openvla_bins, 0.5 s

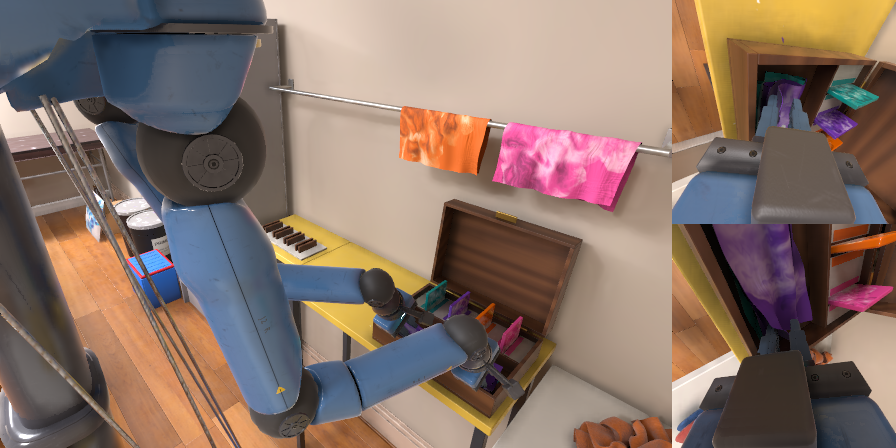R 311 320 818, 42 57 71, 60 -76 25, 19. L 176 256 949, 42 56 71, 60 -76 25, 20. Base. Camera 693, 1 -90 -44

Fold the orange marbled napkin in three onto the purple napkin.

123 122 120 128 128 128 53 123 122 119 128 128 128 54 128 128 128
